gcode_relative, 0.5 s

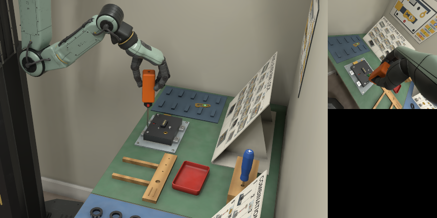R 424 -3 239, -1 3 -100, 96 26 0, 36, tips 19 28 149, 27 83 150, 5 82 150, -16 77 145. Base. Camera 631 -1249 899, -10 85 -52, 99 14 4

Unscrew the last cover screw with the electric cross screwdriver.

G91 G1 X-0.8 Y0.4 Z-21.9 A-0.5 B-1.5 C0.1 S20.8
